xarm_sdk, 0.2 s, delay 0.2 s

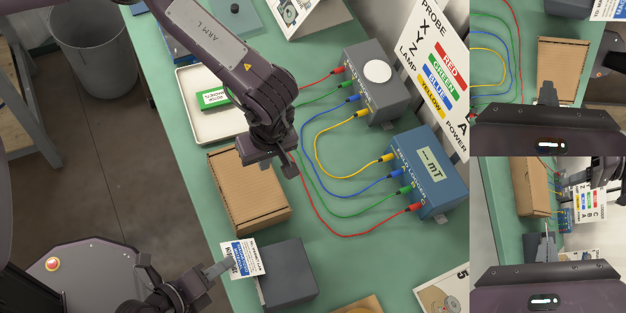R 438 -111 117, 84 39 -38, 41 3 91, 0. L 557 69 132, 0 0 -100, -99 -12 0, 0. Base. Camera 385 -351 1142, 11 40 -91, 97 -24 1
right.set_servo_cartesian([437.6, -111.4, 117.4, 112.7, -7.9, 111.7])
right.set_gripper_position(1)
left.set_servo_cartesian([557.4, 68.7, 132.4, -179.8, -0.2, -83.2])
left.set_gripper_position(0)
base.move(0.0, 0.0, 0.0)

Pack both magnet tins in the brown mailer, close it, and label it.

right.set_servo_cartesian([468.0, -21.0, 112.3, 112.7, -7.9, 113.5])
right.set_gripper_position(0)
left.set_servo_cartesian([557.8, 69.6, 132.0, -179.8, -0.3, -83.2])
base.move(-0.1, -0.1, 0.0)
